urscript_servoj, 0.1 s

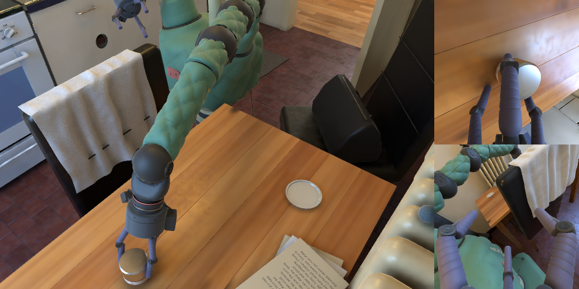R joints 33 -15 29 148 77 60 5, 288 -74 223, 43 86 -26, 90 -43 9, 102. L joints 20 74 -7 35 -18 48 86, 800 449 30, 40 8 -91, 89 18 41, 72. Torso joints 125. Camera 978 813 757, -55 -44 -71, -62 78 -1
servoj([0.5764, -0.2610, 0.5069, 2.5768, 1.3401, 1.0472, 0.0942]) # right
rq_move(0) # right
servoj([0.3480, 1.2917, -0.1264, 0.6126, -0.3129, 0.8372, 1.4988]) # left
rq_move(74) # left
set_torso([0.125])

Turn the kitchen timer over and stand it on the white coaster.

servoj([0.3459, 1.3346, -0.1530, 0.5457, -0.3037, 0.9106, 1.4640]) # left
rq_move(85) # left
